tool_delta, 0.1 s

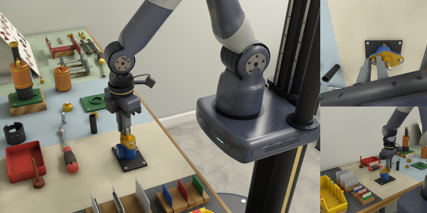R -103 577 817, 0 100 0, 65 0 -76, 16. Base. Camera 1519, 0 52 85, 100 0 0

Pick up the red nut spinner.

R497499461501507485539 B500500500
